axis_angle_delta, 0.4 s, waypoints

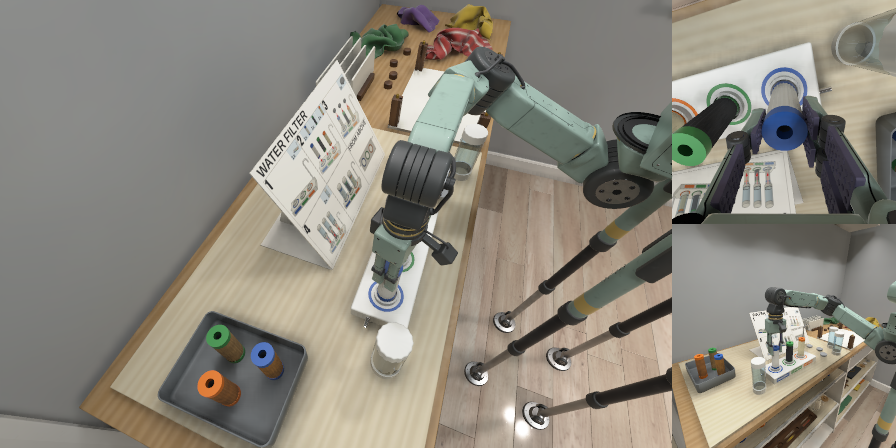R 471 471 156, 0 0 -100, -6 100 0, 36. Base. Camera 361 744 685, 39 -44 -81, -77 -64 -2

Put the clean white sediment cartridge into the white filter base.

position: 0.0 0.0 -0.7; rotation: -0.69 -0.19 -0.70 0.5; gripper: 2.7
base: 0.0 0.0 0.0
